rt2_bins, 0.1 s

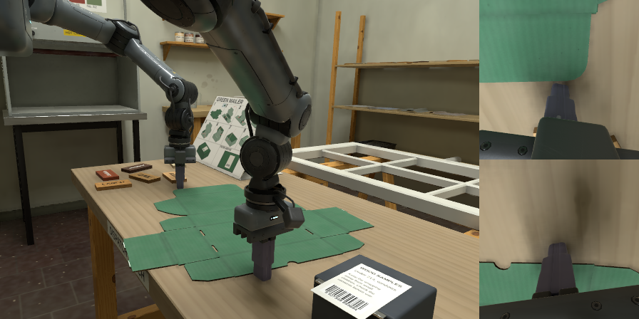R 424 -342 12, 0 0 -100, -99 -15 0, 0. L 453 219 12, 0 1 -100, -97 26 0, 0. Camera 124 -830 339, 44 87 -22, 89 -45 2

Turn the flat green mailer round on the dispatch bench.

0 128 130 130 128 128 128 255 128 127 129 128 128 128 251
